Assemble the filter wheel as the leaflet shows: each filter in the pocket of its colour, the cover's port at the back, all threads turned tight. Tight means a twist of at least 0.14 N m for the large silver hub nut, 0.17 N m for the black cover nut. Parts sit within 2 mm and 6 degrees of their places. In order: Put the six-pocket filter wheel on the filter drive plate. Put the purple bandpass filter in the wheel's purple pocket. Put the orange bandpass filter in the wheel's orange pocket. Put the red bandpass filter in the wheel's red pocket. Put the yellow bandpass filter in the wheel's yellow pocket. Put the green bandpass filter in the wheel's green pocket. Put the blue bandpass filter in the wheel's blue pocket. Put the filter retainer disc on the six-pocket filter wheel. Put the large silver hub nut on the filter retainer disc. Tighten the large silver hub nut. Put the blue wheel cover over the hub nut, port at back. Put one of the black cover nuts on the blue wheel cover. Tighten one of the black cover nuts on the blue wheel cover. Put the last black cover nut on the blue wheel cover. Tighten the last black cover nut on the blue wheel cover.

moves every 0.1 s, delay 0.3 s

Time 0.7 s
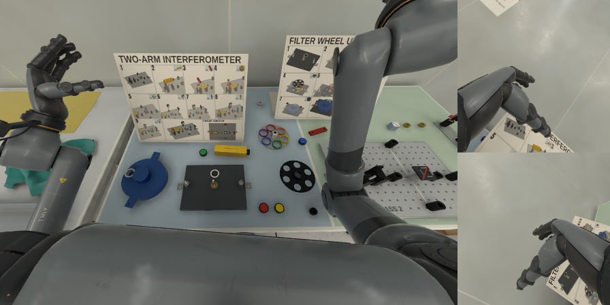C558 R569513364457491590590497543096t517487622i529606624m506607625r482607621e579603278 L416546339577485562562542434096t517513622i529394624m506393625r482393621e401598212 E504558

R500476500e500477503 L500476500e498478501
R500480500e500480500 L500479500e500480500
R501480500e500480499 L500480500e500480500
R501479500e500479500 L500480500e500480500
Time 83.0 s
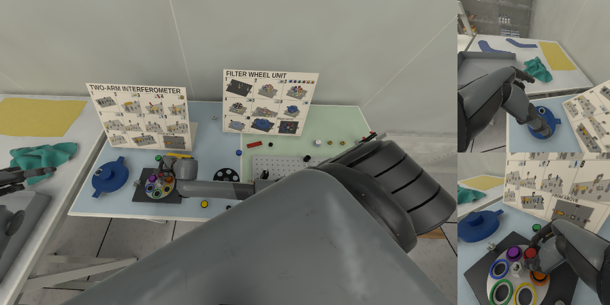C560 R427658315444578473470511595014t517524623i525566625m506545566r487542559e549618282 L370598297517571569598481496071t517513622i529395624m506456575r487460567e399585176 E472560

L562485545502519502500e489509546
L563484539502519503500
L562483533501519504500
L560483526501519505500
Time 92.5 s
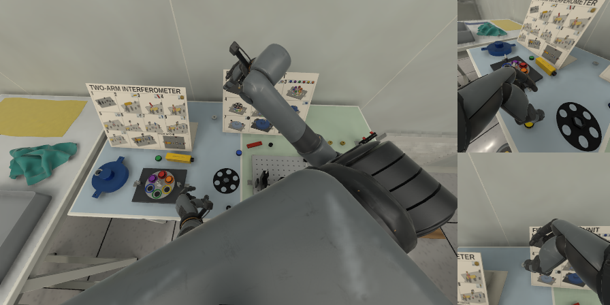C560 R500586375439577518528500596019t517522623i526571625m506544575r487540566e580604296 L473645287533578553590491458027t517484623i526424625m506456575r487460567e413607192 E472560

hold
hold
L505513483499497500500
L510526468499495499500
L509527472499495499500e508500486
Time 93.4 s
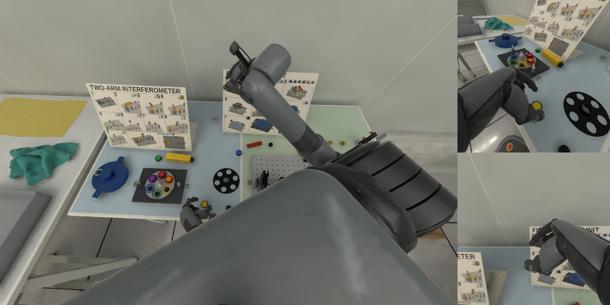C560 R500586374438577518528500596019t517522623i526571625m506544575r487540566e580604296 L475654277530579554593490464027t517484623i526424625m506456575r487460567e416607187 E472560

L500500500
L500501501
L499504505
L498508510
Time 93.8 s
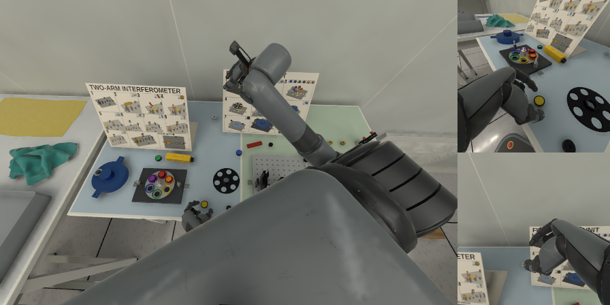C560 R500586374439577518528500596019t517522623i526571625m506544575r487540566e580604296 L476656276530579554593489464027t517484623i526424625m506456575r487460567e416607187 E472560

L497511511
L498511508
L499510504
L500509501
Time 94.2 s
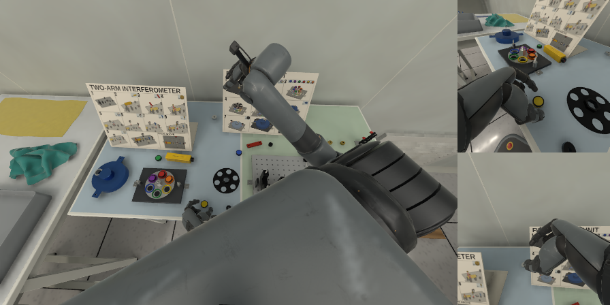C560 R500586374439577518528500596019t517522623i526571625m506544575r487540566e580604296 L476659279530579554593489464027t517484623i526424625m506456575r487460567e417608189 E472560

L500505500
hold
hold
Lt500495500i499505500
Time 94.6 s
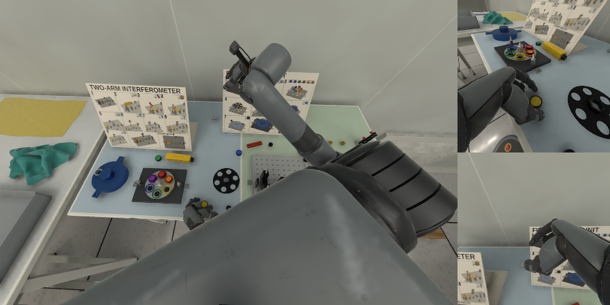C560 R500586374439577518528500596019t517522623i526571625m506544575r487540566e580604296 L475663281530579554593489464027t517484623i526424625m506456575r487460567e418609190 E472560

L500501499
Lt500495500
Lt500496500i500505500
Lt500496500i500505500
Lt499496500i499505500
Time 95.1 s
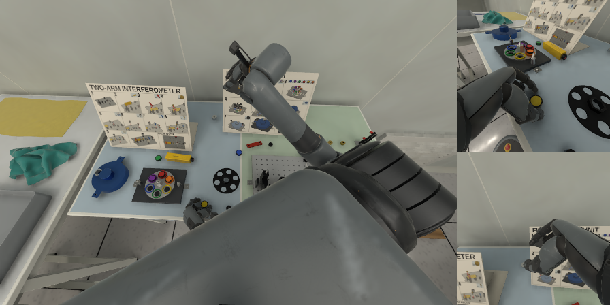C560 R500586374439577518528500596019t517522623i526571625m506544575r487540566e580604296 L475663281530579554593489464022t517481624i526428625m506456575r487460567e418609190 E472560

Lt499495500i499505500
Lt499495500i499505500
Lt499494500i499505500
L499501500t500496499i500503499
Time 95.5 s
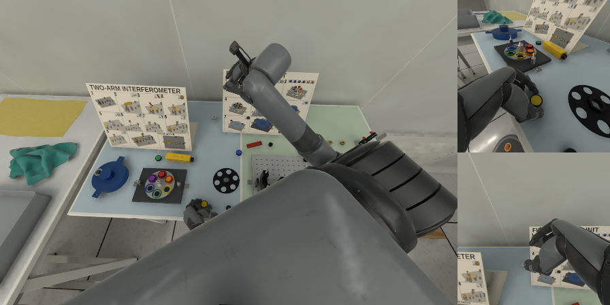C560 R500586374439577518528500596019t517522623i526571625m506544575r487540566e580604296 L475663280531579554592489464017t518478624i525433625m506456575r487460567e418609190 E472560

Lt500491498i500507498m500500498r500500498
Lt500487497i499511496m500500497r500500497
R500500500 L500500500t500487497
L500499500t500486497i499512496m500500497r500500497
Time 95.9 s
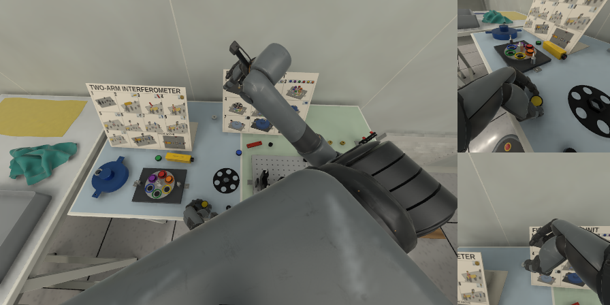C560 R500586374438577518528500596019t517522623i526571625m506544575r487540566e580604296 L475663280531579554592489464015t518477624i525435625m506456575r487460566e417609189 E472560

L499492500m500500497r500500497
L498482500500499500500t502489498i499510497m500500497e497498500
L490477504500496500500t503493499i499507498m500500497r500500497e496497500
L475479509500491500500t503494499i499506499m500500497e496497499
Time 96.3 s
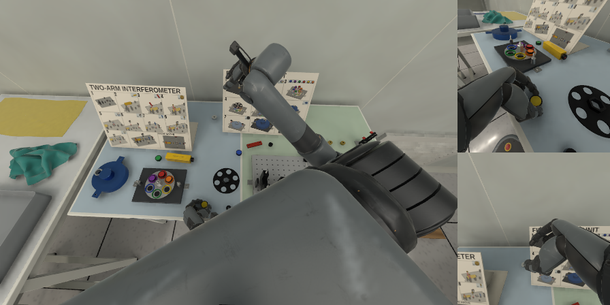C560 R500586374439577518528500596019t517522623i526571625m506544575r487540566e580604296 L475663280530579554593489464013t516476624i525436625m506456572r487460563e418609189 E472560

L464484513500486500500m500500497r500499498e496497499
L459489516500484500500e497499502
L456492517500484500500t502492499i499508498r500499499
L456494517500484501500t502493499
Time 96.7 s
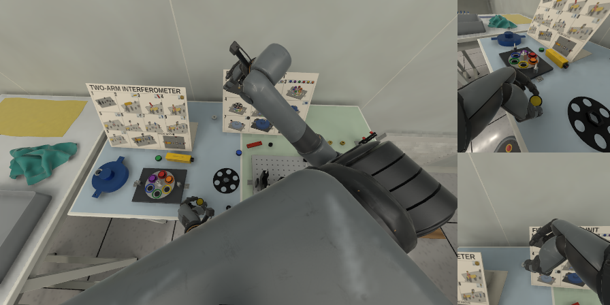C560 R500586374438577518528500596019t517522623i526571625m506544575r487540566e580604296 L467654283525579556596489473014t516476624i525435625m506456567r487460560e415607189 E472560

L457494516500484501500t502492498i499509497
L458494516501484500500t502491498i499510497m500499499r500499499e500503510
L466499513501486500500t502489498i499511497m500499498e499503510
L478508508500491501500t502488497i499511496r500499499
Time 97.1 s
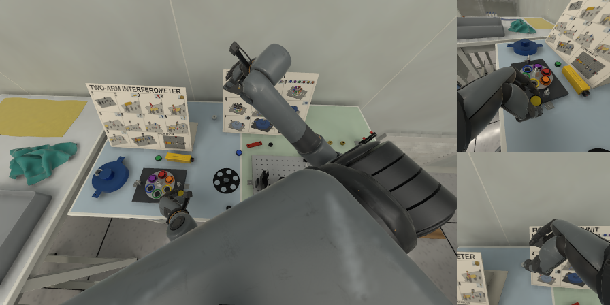C560 R500586374439577518528500596019t517522623i526571625m506544575r487540566e580604296 L448651291511579560599489496014t517476624i525435625m506456566r487458558e415608190 E472560

L490510504t502489498i499510497r500499499
L497505502500499500500t502493499i499507498r500500499
Lt502494499i499506498m500500501r500501500
Lr500501501
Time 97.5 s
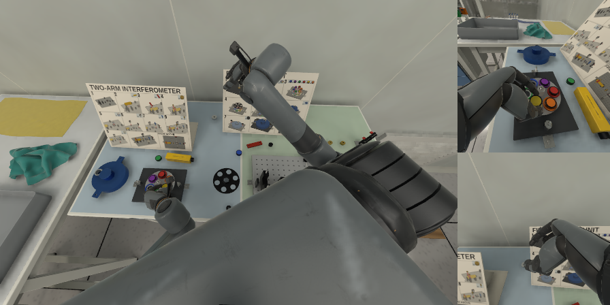C560 R500586374439577518528500596019t517522623i526571625m506544575r487540566e580604295 L435652295500579561599489513013t516476623i525436625m506455564r486457557e415609193 E472560

Lt502493499m500501502r500501502
L500503499
L500510499500500499500
L499513499e508502494
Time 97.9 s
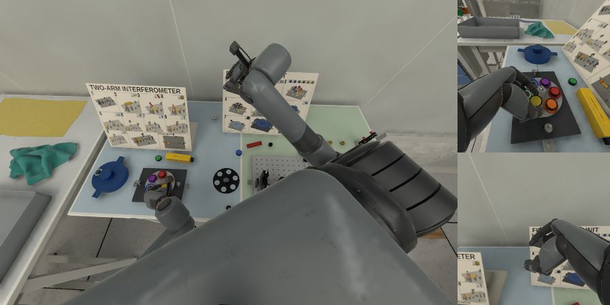C560 R500586374439577518528500596019t517522623i526571625m506544575r487540566e580604296 L434653296500579562598489513014t517476624i525436625m506455565r487458557e415609193 E472560

L499512499e511503493
L500508499e508503495
hold
hold
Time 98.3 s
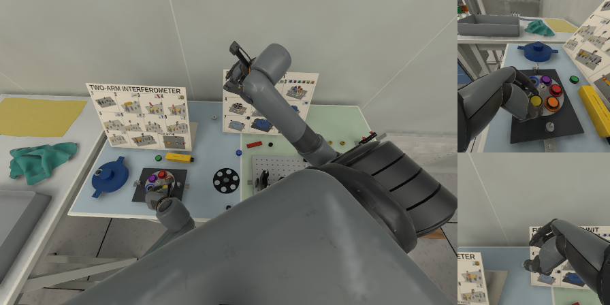C560 R500586374439577518528500596019t517522623i526571625m506544575r487540566e580604295 L434657295501579562598488513014t517476624i525435625m506456566r487458559e418610191 E472560

hold
L500500500499500499500t501497499i500503499
L500500500498500499500t499500500i500501500
Lt500501500i500499500
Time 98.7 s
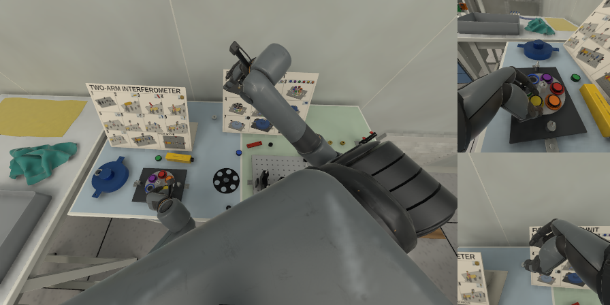C560 R500586374439577518528500596019t517522623i526571625m506544575r487540566e580604296 L434658295501579562598488513014t517476624i525435625m506456566r487458559e419610191 E472560

Lt500502500i500498500
L500499500i500498500
L500497500t500503500i500497500
L500488499t500502500i500496500m500500503r500501502
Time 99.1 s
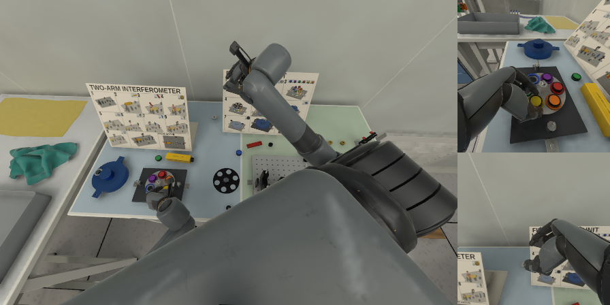C560 R500586374439577518528500596019t517522623i526571625m506544575r487540566e580604296 L434658295502580560598488514016t517478624i525434625m506456566r487458559e419610191 E472560

L498477499500501500500t501500500m500500505r500501505
L488472500500505500500t500499500m500500506r500501506
L478472502500510500500m500500505r500500505e473481491
L473483508500514500500m500500504r500500503e467476493
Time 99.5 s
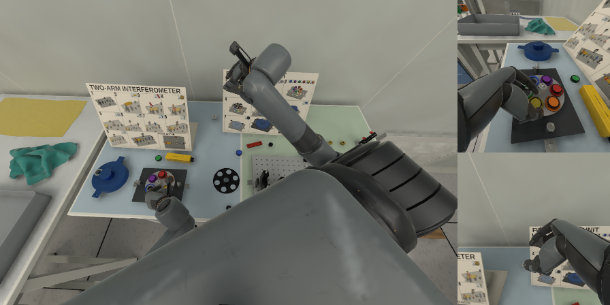C560 R500586374439577518528500596019t517522623i526571625m506544575r487540566e580604296 L434653295502580560598488513020t517480624i526430625m506456569r487459561e419610191 E472560

L473494517501517501500r500500502e468476498
L478498528501518501500e473482508
L485499536501517500500e478488518
L488499540501518500500e481490523
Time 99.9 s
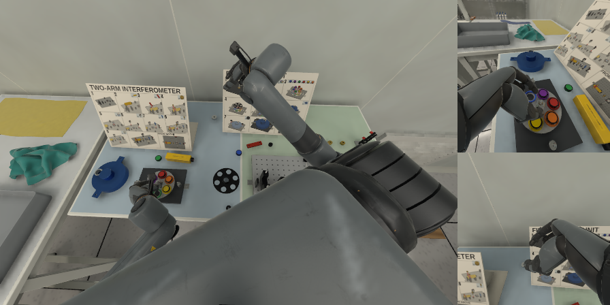C560 R500586374439577518528500596019t517522623i526571625m506544575r487540566e580604296 L424645299514580559599488493019t517479624i526429625m506456574r487460566e406601188 E472560

L489500540501518500500e482490525
L488500540501518500500e483489527
L488502538500517500500e486490528
L490511532500514500500e492495525
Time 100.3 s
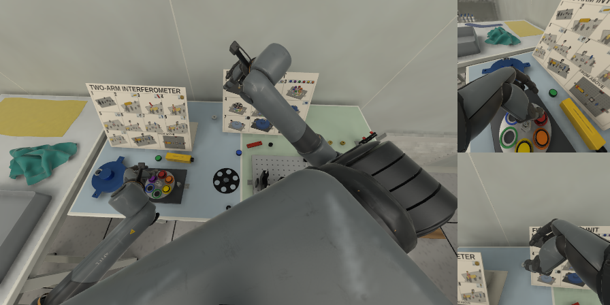C560 R500586374438577518528500596019t517522623i526571625m506544575r487540566e580604296 L418645315529579554594489467019t517479624i526429625m506456574r487460567e397596197 E472560

L494522525501511500500e499501520
L497526514501506500500e504506513
L499524504500502500500
L500514500
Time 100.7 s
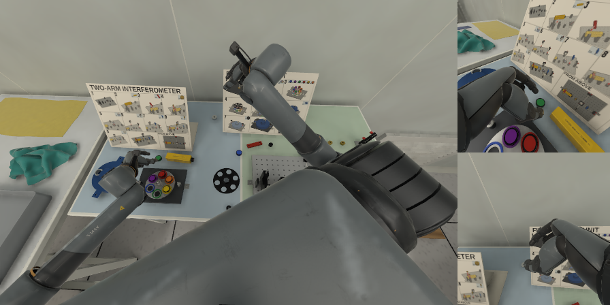C560 R500586374439577518528500596019t517522623i526571625m506544575r487540566e580604295 L415650329540579547584489447019t517479624i526429625m506456574r487460567e393594208 E472560

hold
L501501500
hold
hold
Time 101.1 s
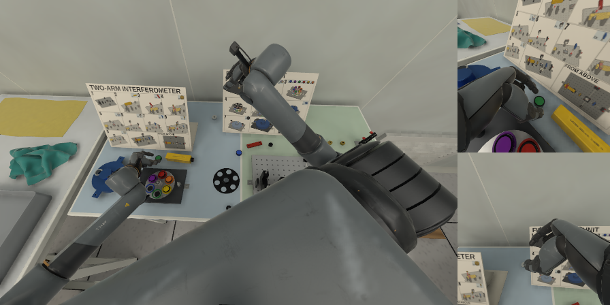C560 R500586374439577518528500596019t517522623i526571625m506544575r487540566e580604296 L414656331541579546583489446019t517479624i526429625m506456574r487460567e395596210 E472560

hold
L500505504t500505500i501495500
L500509509
L500511511
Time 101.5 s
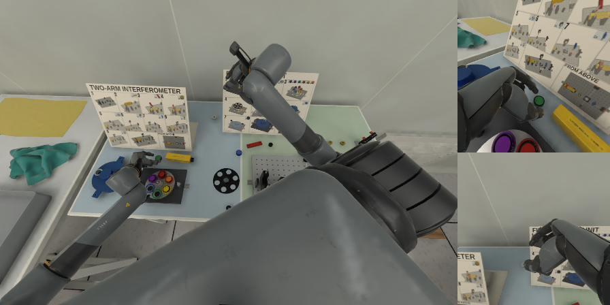C560 R500586374439577518528500596019t517522623i526571625m506544575r487540566e580604295 L414657331541579546583489446019t517479624i526429625m506456574r487460567e395596210 E472560

L500512509i500498500
L500512504
L500510501
hold
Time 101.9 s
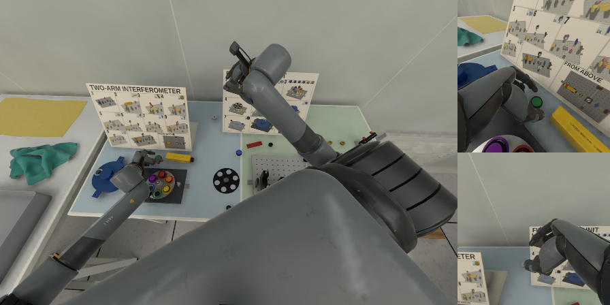C560 R500586374439577518528500596019t517522623i526571625m506544575r487540566e580604295 L414661335541579546583489446027t517483624i526424625m506456574r487460567e398599214 E472560

L500501499
hold
hold
Lt500496500i500503500
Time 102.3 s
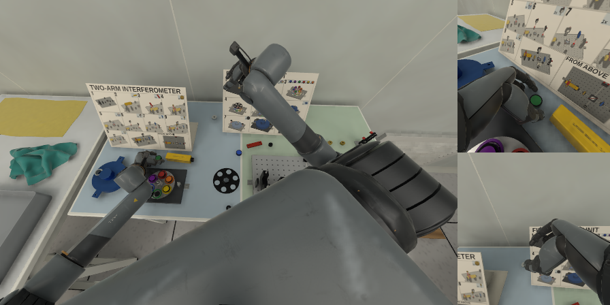C560 R500586374439577518528500596019t517522623i526571625m506544575r487540566e580604296 L414664335541579546583489446027t517484624i526424625m506456574r487460567e399600214 E472560

Lt500494500i499505500
L499500500
Lt500495500i500505500
Lt500496500i500505500
Lt500496500i500505500
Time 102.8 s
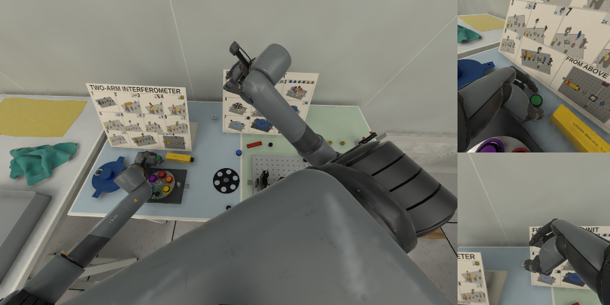C560 R500586374439577518528500596019t517522623i526571625m506544575r487540566e580604296 L414664335541579546583489446021t517479624i526428625m506456574r487460567e399600214 E472560

Lt499495500i499505500
Lt499495500i499506500
Lt500497499i500503499
Lt500492498i499507498m500500498r500500498
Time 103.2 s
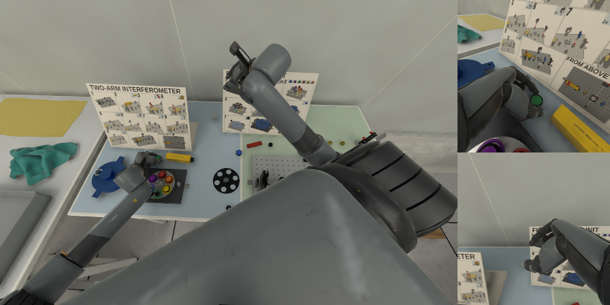C560 R500586374439577518528500596019t517522623i526571625m506544575r487540566e580604296 L414664335541579546583489446015t517476624i525433625m506456574r487460567e399600214 E472560

Lt501489497i499510497m500500497r500500497
Lt500493498i499506498
Lt501495499i500504499m500500497r500500497
L500499500m500500497r500500497
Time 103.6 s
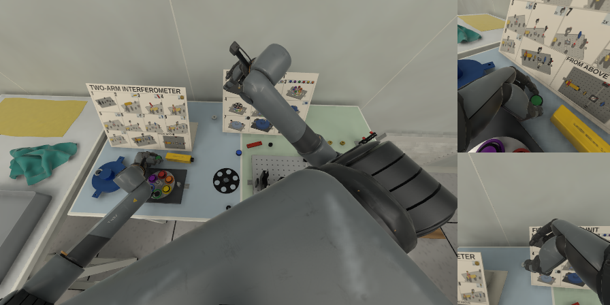C560 R500586374439577518528500596019t517522623i526571625m506544575r487540566e580604296 L414664335541579546583489446013t517475624i525434625m506456573r487460565e399600214 E472560

L500496500m500500497
L500486500m500500497r500499498
L500475499e489489497
L502465491500497501500e487487490
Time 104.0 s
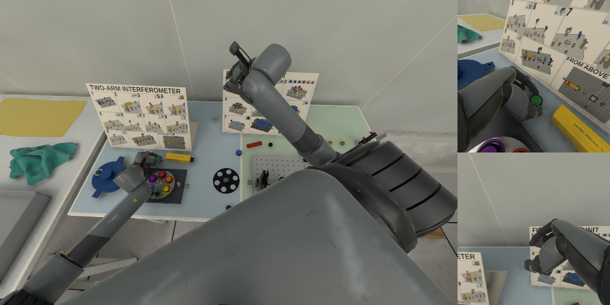C560 R500586374439577518528500596019t517522623i526571625m506544575r487540566e580604295 L414663335541579546583489446014t517475623i525434625m506456569r487460561e399599214 E472560

L505461481500493500500e490489482
L509471468500489500500i500506498m500500499r500500499e499496472
L511484457500485500500t501493499i500507498r500499498e508503466
L512494451500483500500t501492499i499508498m500499498e514507463
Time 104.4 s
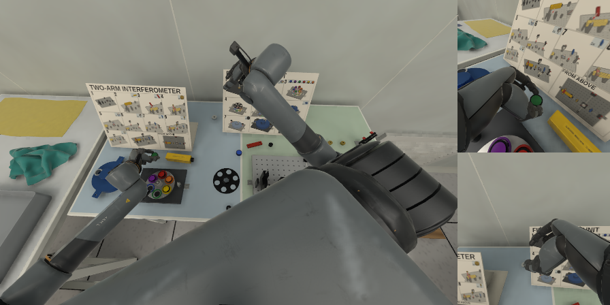C560 R500586374438577518528500596019t517522623i526571625m506544575r487540566e580604295 L415649331538579548586489450014t517475623i525434625m506456567r487459560e394595209 E472560

L513498450500482500500t501490498i499509498m500499498r500499498e517507463
L513501450500482500500i499510497m500499498e519507465
L513502452500482500500t502489497i499511496m500500498r500500498e520506467
L512507457500484500500e520505472
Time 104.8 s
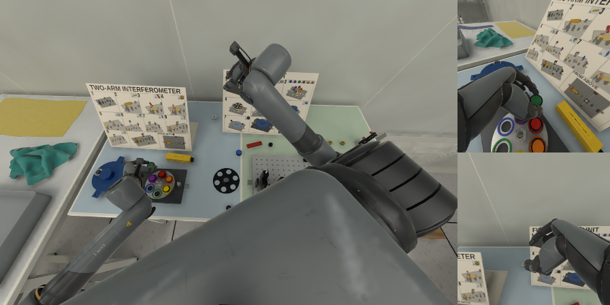C560 R500586374438577518528500596019t517522623i526571625m506544575r487540566e580604296 L419645311525579556595489472014t517475624i525434625m506455565r487458558e399597194 E472560

L510512465500487500500i499510497e518504478
L506519478500492500500
L502520491t502490498i499509498
L500513498t502492498i499508498
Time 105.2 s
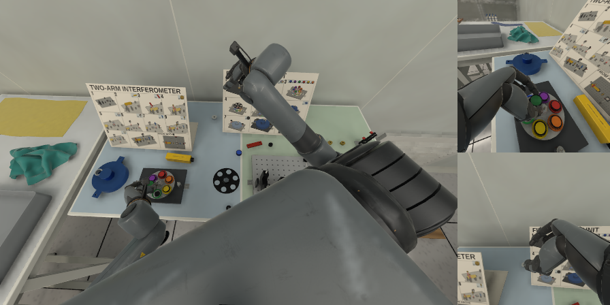C560 R500586374438577518528500596019t517522623i526571625m506544575r487540566e580604296 L424647293512579561599489495013t516475623i525435624m506455564r486458556e407598182 E472560

Lt502496499i499505499
Lm500500502r500500501
Lr500500502
L500501500m500500502
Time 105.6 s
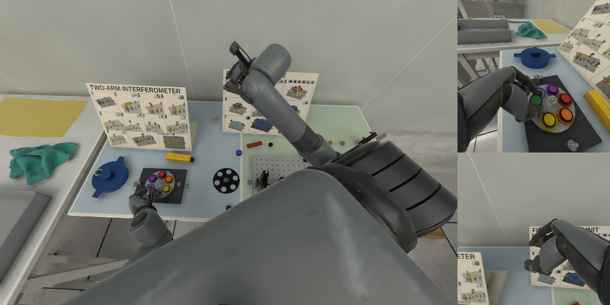C560 R500586374439577518528500596019t517522623i526571625m506544575r487540566e580604295 L424653290510579561599489497014t516475623i525434625m506455563r486458556e410599180 E472560

L501507500
L501512500500500499500
L501513500
L501510500
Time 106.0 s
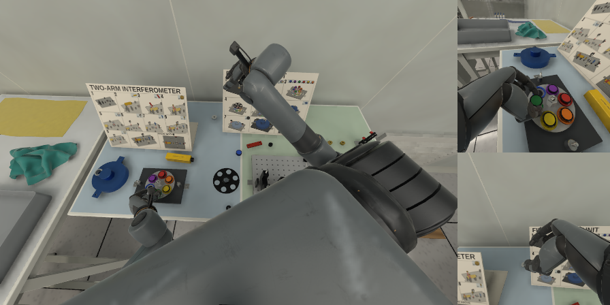C560 R500586374439577518528500596019t517522623i526571625m506544575r487540566e580604296 L425654291510579561599489497014t517475623i525434625m506455566r487458558e410600181 E472560

L500505500
hold
hold
R512500502500503500500 L500500500499500500500t501497500i500502500
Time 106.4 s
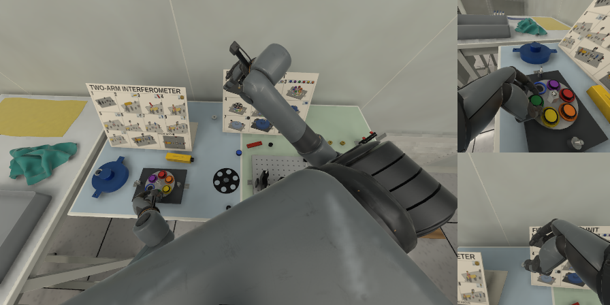C560 R500586374439577518528500596019t517522623i526571625m506544575r487540566e580604296 L425658291511579561599488497014t517475623i525434625m506455566r487458558e411601181 E472560

R526500505500506500500 L500500500498500500500t500499500i500499500
R540500507500509500500 L501500500498500500500t500501500
R548500509500512500500 L501500500t500502500i500498500
R551500510500513500500e514499481 Lt500502500i500498500
